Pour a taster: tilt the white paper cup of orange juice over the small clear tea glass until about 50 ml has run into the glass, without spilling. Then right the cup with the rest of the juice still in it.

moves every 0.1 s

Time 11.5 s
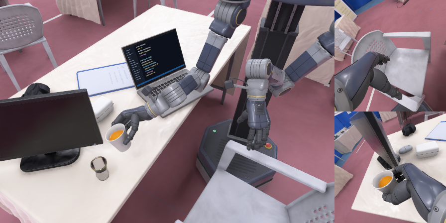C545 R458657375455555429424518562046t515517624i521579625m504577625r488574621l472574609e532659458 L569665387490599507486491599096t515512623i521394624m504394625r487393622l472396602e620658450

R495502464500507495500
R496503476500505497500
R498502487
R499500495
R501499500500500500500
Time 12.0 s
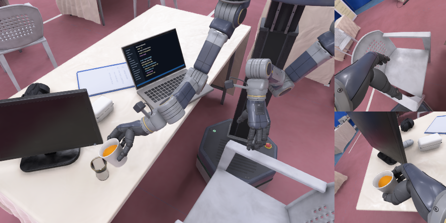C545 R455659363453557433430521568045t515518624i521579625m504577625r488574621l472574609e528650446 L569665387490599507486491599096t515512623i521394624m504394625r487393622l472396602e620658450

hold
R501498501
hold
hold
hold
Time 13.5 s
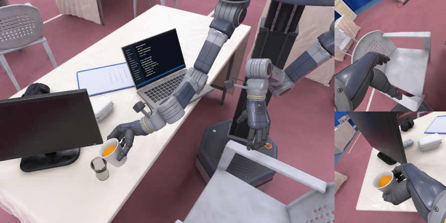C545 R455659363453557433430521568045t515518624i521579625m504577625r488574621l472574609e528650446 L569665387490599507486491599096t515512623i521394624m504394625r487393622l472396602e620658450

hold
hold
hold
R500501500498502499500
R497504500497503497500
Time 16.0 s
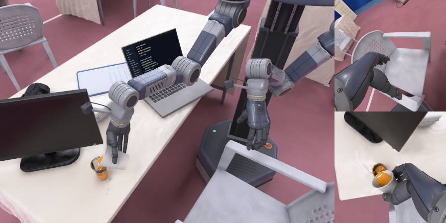C545 R453665363499574432466563569045t515518624i521579625m504577625r488574621l472574609e517628434 L569665387490599507486491599096t515512623i521394624m504394625r487393622l472396602e620658450

R498497501500500505500
R498497501500500514500
R500498501500500519500
R503499501500500520500e511526513
R506498500500500519500
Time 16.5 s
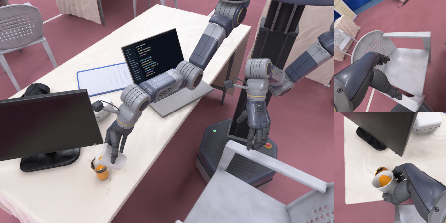C545 R451665363481571433452553570045t515518624i521579625m504577625r488574621l472574609e521637438 L569665387490599507486491599096t515512623i521394624m504394625r487393622l472396602e620658450

R507497501500500519500
R509495500500500519500
R510493500501500519500
R510490500501500518500
R508489501500500516500
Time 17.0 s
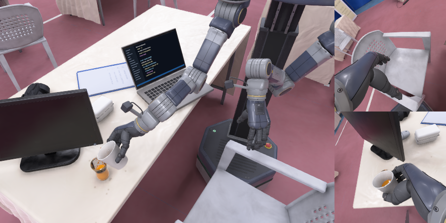C545 R454662363458562433436532570045t515518624i521579625m504577625r488574621l472574609e527647444 L569665387490599507486491599096t515512623i521394624m504394625r487393622l472396602e620658450

R506489501500500512500
R505491501500500508500
R503495500500500504500
hold
hold
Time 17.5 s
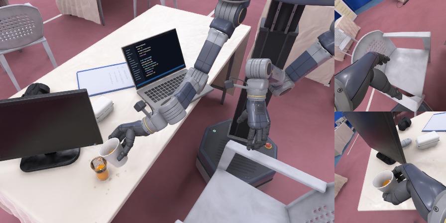C545 R456659363450556433433524570045t515518624i521579625m504577625r488574621l472574609e529650446 L569665387490599507486491599096t515512623i521394624m504394625r487393622l472396602e620658450

hold
hold
hold
R502498501
hold
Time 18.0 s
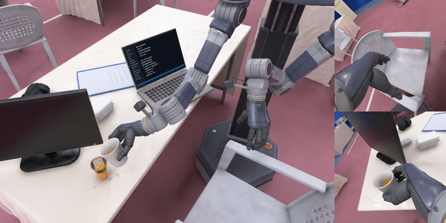C545 R456658363450556433433524570045t515518624i521579625m504577625r488574621l472574609e529650446 L569665387490599507486491599096t515512623i521394624m504394625r487393622l472396602e620658450

hold
hold
R503497506499499501500
R505496514499497502500
R507497526499495504500
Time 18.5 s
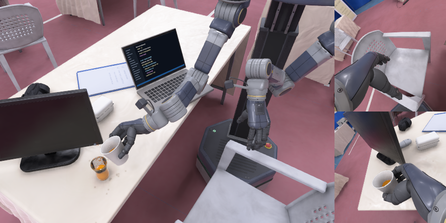C545 R457658366451554432431523568045t515518624i521579625m504577625r488574621l472574609e530652449 L569665387490599507486491599096t515512623i521394624m504394625r487393622l472396602e620658450

R507498537499492506500
R506499546498489507500
R505501549498488508500
R504503550498487509500
R503505550497487509500
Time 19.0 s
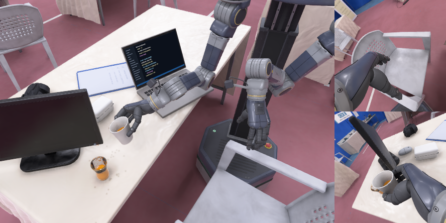C545 R460658389459547421416515552045t515518624i521579625m504577625r488574621l472574609e544666473 L569665387490599507486491599096t515512623i521394624m504394625r487393622l472396602e620658450

R502508550497487509500
R502511548498487509500
R501513543498489508500
R500515538498491507500
R500520532498493506500
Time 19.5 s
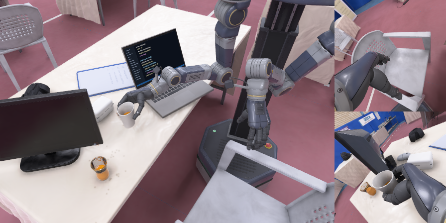C545 R460665413471538412405504532045t515518624i521579625m504577625r488574621l472574609e566669486 L569665387490599507486491599096t515512623i521394624m504394625r487393622l472396602e620658450

R501526527499495504500
R501527520500497503500
R501522511
R501517504500500500500
R502512501
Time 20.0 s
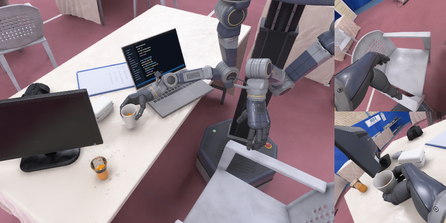C545 R460678422474536410404500528045t515518624i521579625m504577625r488574621l472574609e573668486 L569665387490599507486491599096t515512623i521394624m504394625r487393622l472396602e620658450

R502509501
R501509500
R501507500
R501504500
R501502500
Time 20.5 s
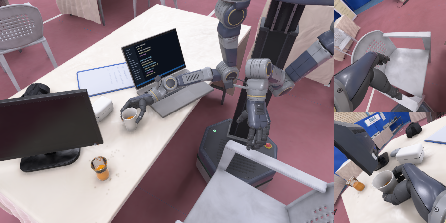C545 R460682422474536410404500528045t515518624i521579625m504577625r488574621l472574609e573668486 L569665387490599507486491599096t515512623i521394624m504394625r487393622l472396602e620658450

hold
hold
hold
Rt500506500i500497500m500498500
Rt501500500i500499500m500499500
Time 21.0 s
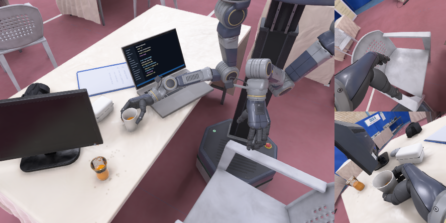C545 R460683422474536410404500528045t515518624i521579625m504577625r488574621l472574609e573668486 L569665387490599507486491599096t515512623i521394624m504394625r487393622l472396602e620658450

Rt500499500i500502500m500502500r500502500l500502500
Rt500498500i500503500m500503500r500503500l500503500
Rt500497500i500504500m500504500r500505500l500505500
Rt500491500i500508500m500508500r500510500l500512500
Rt500486500i500512500m500513500r500515501l500517498
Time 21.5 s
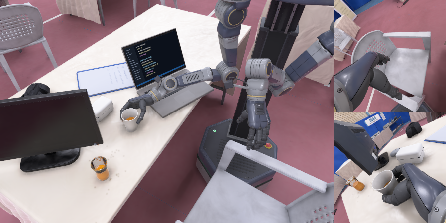C545 R460683422474536410404500528055t515512624i521584625m504582626r488580621l472580609e573668486 L569665387490599507486491599096t515512623i521394624m504394625r487393622l472396602e620658450

Rt500489500i500508500
Ri500504500r500508500
hold
R502498502t500493500i500507500m500507500r500508500l500506498
R503494505t500488499i500512499m500512499r500509500l500510496
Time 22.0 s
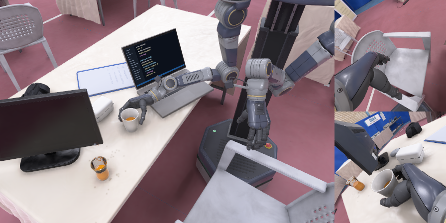C545 R460683422474536410404500528079t515500624i521594626m504594626r488594622l472595607e573668486 L569665387490599507486491599096t515512623i521394624m504394625r487393622l472396602e620658450

R504487511r500509500l500508496
R506479517i500504500m500506500r500506500
R507474522i500501500
R508471524
R508471525
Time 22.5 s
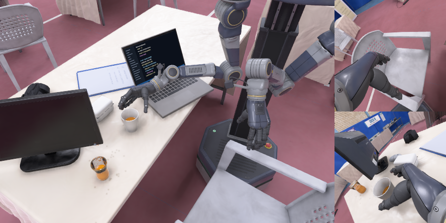C545 R463672431474536411404500528096t515490623i521604625m503605625r487605622l473600604e577668486 L569665387490599507486491599096t515512623i521394624m504394625r487393622l472396602e620658450

R507472523
R506477518
R505485512
R503492507
R501496503
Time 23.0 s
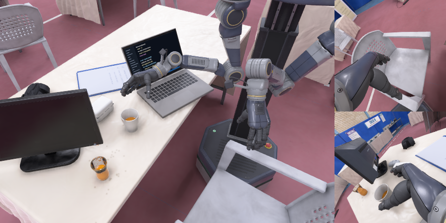C545 R466662440474536411404500528096t515490623i521604625m503605625r487605622l473601604e579667485 L569665387490599507486491599096t515512623i521394624m504394625r487393622l472396602e620658450

hold
hold
hold
hold
hold
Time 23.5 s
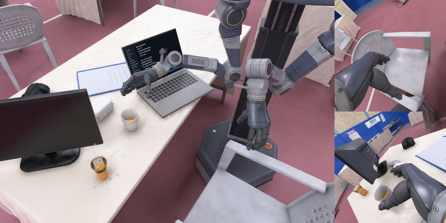C545 R466662440474536411404500528096t515490623i521604625m503605625r487605622l473601604e579667485 L569665387490599507486491599096t515512623i521394624m504394625r487393622l472396602e620658450

hold
hold
hold
hold
hold
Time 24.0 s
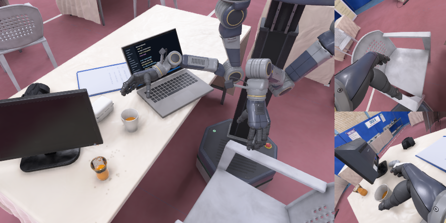C545 R466662440474536411404500528096t515490623i521604625m503605625r487605622l473601604e579667485 L569665387490599507486491599096t515512623i521394624m504394625r487393622l472396602e620658450

hold
hold
hold
hold
hold
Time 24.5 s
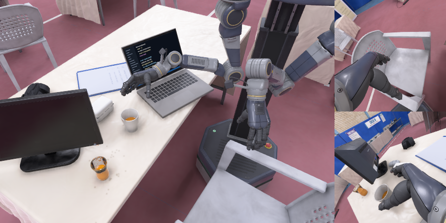C545 R466662440474536411404500528096t515490623i521604625m503605625r487605622l473601604e579667485 L569665387490599507486491599096t515512623i521394624m504394625r487393622l472396602e620658450

done
